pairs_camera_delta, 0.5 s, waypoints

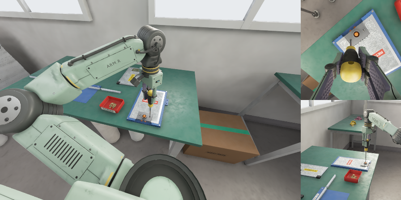R 0 -11 482, 0 68 73, -62 -58 54, 31. Base. Head 13 47. Camera 530, 0 -68 -73

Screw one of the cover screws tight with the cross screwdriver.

position x=+0 y=+3 z=+1 rotation rx=+0.2 ry=+12.7 rz=+13.3 grip=-9 | base forward=+0 left=+0 turn_left=+0.0
